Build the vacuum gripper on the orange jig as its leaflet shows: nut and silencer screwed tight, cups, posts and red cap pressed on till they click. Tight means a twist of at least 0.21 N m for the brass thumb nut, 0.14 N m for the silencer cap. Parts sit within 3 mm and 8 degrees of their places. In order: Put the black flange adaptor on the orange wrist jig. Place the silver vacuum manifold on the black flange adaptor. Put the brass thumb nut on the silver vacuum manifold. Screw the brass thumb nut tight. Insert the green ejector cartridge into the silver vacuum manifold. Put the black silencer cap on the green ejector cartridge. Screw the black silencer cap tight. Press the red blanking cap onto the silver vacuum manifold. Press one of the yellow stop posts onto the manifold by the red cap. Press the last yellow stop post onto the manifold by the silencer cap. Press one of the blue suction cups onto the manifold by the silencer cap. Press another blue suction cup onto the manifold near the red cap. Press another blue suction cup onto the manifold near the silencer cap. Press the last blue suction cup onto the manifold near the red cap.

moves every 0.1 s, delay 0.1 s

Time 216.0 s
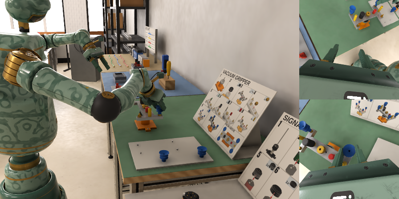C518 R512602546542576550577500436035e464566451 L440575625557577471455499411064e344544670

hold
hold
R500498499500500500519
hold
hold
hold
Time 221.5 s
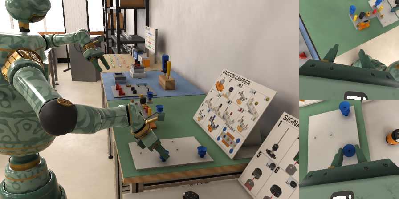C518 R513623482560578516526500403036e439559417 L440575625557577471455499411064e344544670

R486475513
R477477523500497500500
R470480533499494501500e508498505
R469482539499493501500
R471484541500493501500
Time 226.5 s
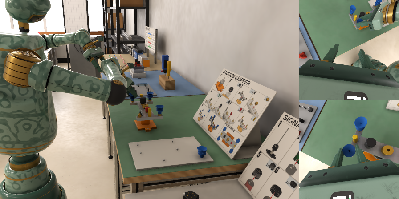C518 R480602594546577543569499428036e466569499 L440575625557577471455499411064e344544670

hold
hold
hold
hold
R500499499
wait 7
R500499500500500500518
R500498500
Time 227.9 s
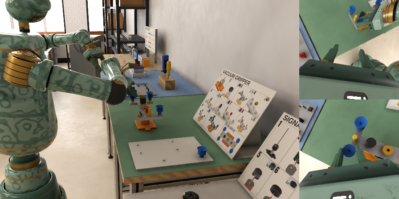C518 R480602594546578543569499428036e466568499 L440575625557577471455499411064e344544670

hold
R499499500
hold
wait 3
R499486499500501500506
R498471498
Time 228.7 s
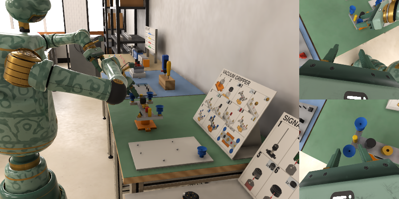C518 R480601594546578543569499428054e466567499 L440575625557577471455499411064e344544670

R498460497
R499455495500501499500
R506456486500503499500
R514462475500504500500
R522477464500504500500
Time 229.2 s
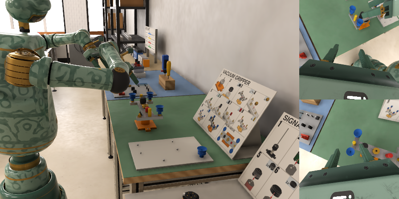C518 R481579589548577541566499425060e470554496 L440575625557577471455499411064e344544670

R528492457500504500500
R530503455500504500500
R530509456500504499500
R530512456500504499500e497514458
R529514456500504500500e495514459
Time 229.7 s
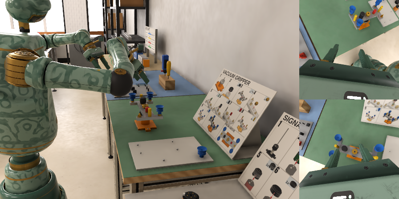C518 R494577568551577539561499421060e472555478 L440575625557577471455499411064e344544670

R529515457500504499500e493512460
R530516458500504499500e491511462
R529515458500504499500
R529516457500504499500
R529515457500504499500
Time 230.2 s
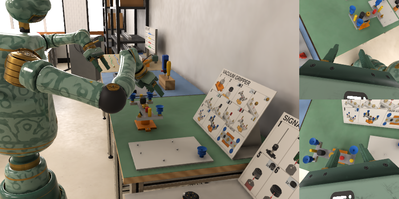C518 R511586542555576535555499417060e466562452 L440575625557577471455499411064e344544670

R529516457500504499500
R529515458501503500500
R529515458501503499500
R529516457500504499500
R528516457500504499500
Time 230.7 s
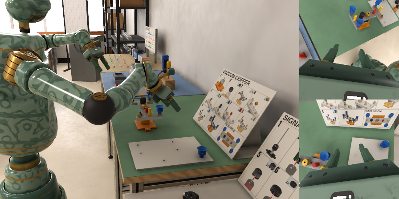C518 R526594521557575533550499414060e460564440 L440575625557577471455499411064e344544670

R528516458501504499500
R528517458501504499500
R528519459501504499500
R526520462500504499500
R520522470500503499500
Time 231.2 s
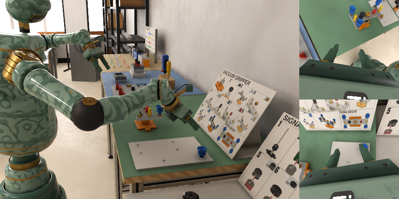C518 R542605496560574529543500410060e454565433 L440575625557577471455499411064e344544670

R513524479
R506521490
R502517497
R500510500
hold
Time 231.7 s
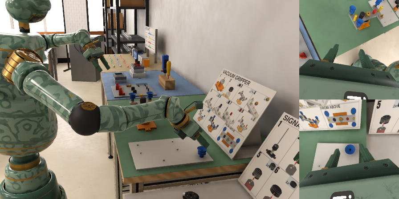C518 R547616488561574528542500409060e453568433 L440575625557577471455499411064e344544670

hold
hold
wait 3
R502506502501501500500
R504514503
R505516503
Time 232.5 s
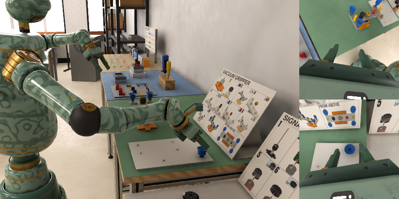C518 R548617488561574528541500409060e453569434 L440575625557577471455499411064e344544670

R504513503
R503510501
R501507501
hold
hold
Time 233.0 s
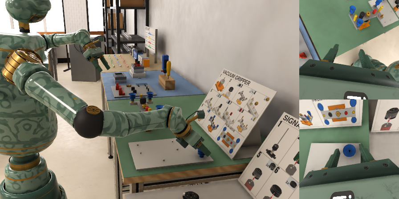C518 R550624490561574528541500409060e454572438 L440575625557577471455499411064e344544670

R500499499
hold
R500499500500500500460
R500499500500500500460
R500500500500500500460
R500500500500500500490
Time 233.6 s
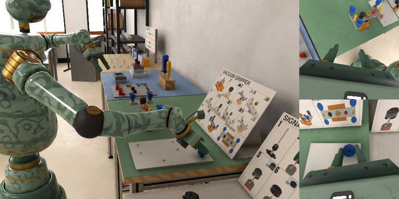C518 R550624489561574528541500409035e455572438 L440575625557577471455499411064e344544670

R499500500500500500490
R499500500500500500490
hold
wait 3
R500492500
R498484501
